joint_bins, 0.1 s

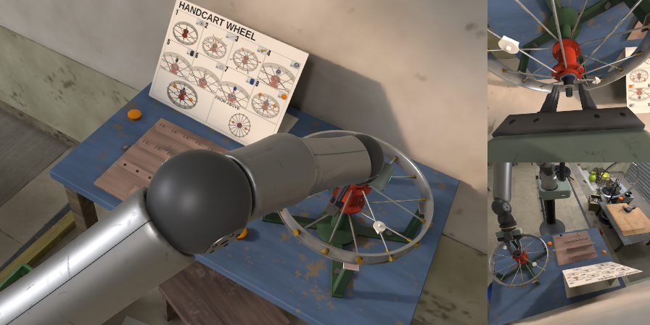R joints 41 47 22 79 11 20 -40, 727 -291 202, 65 0 -76, 1 100 0, 38. Torso joints 547. Camera 37 -334 916, 61 26 -75, 48 -87 9

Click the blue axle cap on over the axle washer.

128 127 128 128 128 129 128 87 128
